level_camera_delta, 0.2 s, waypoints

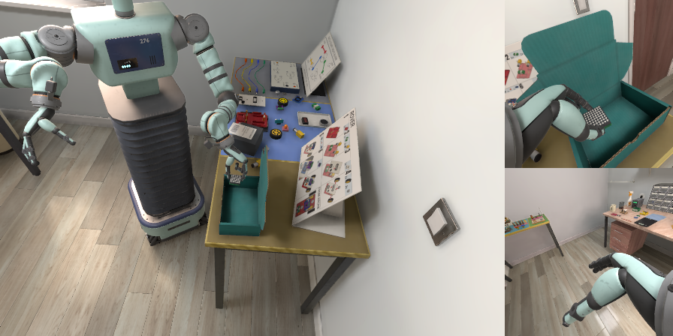R -471 560 519, 55 68 -49, -79 23 -57, 81, tips 13 -10 103, 18 89 104, 3 90 105. L 10 760 634, -6 89 -46, -99 0 13, 20, tips 13 -17 105, 13 -61 106, 5 -38 53. Base. Camera 1691, 7 74 67, 100 -9 0

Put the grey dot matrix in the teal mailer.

R500500500 L499509453499516501485t501485497i502514497m500500500 B500500500
